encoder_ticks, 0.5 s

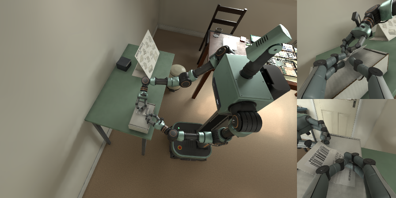R joints 34 -5 54 59 -81 -9, 612 13 895, 10 89 -45, 98 -3 17, 0, tips 0 -2 143, 12 2 146, -12 3 143. L joints -10 -4 98 79 -40 -14, 541 66 907, 77 -63 -9, -63 -72 -30, 7, tips 0 14 146, 12 -9 146, -12 -11 145. Torso joints 740. Base. Camera 553 548 1906, 0 -54 -84, -100 -7 5
2435,1995,2662,2724,1130,1950,0,0,-2,143,12,2,146,-12,3,143,1939,1999,3161,2951,1591,1890,7,0,14,146,12,-9,146,-12,-11,145,740,0,0,2048

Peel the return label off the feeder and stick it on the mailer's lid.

2437,1997,2634,2714,1137,1941,0,0,15,134,12,-13,138,-12,-9,138,1861,2131,3267,3043,1618,1939,19,0,18,146,12,-17,146,-12,-17,147,739,0,0,2048
